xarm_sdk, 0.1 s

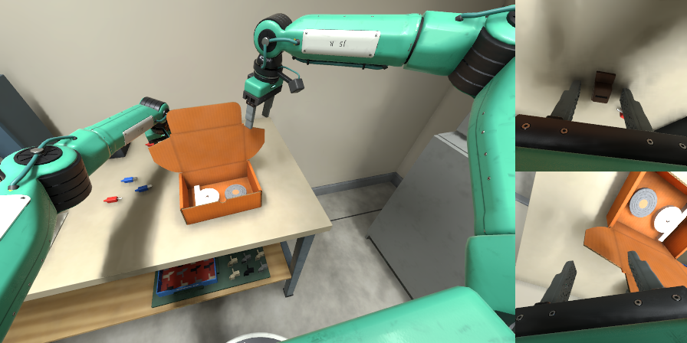R 656 -146 232, 15 13 -98, -65 76 0, 71. L 895 183 18, 36 10 -93, -27 96 0, 54. Base. Camera 137 -20 527, 71 -17 -69, -23 -97 0
right.set_servo_cartesian([656.5, -146.0, 232.4, 179.7, 11.6, -139.4])
right.set_gripper_position(549)
left.set_servo_cartesian([895.4, 182.8, 17.7, 179.7, 21.8, -164.6])
left.set_gripper_position(421)
base.move(0.0, 0.0, 0.0)

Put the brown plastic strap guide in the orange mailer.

right.set_servo_cartesian([656.4, -145.9, 232.4, 179.8, 11.6, -139.4])
left.set_servo_cartesian([895.7, 183.0, 18.4, 179.7, 21.8, -164.6])
left.set_gripper_position(320)
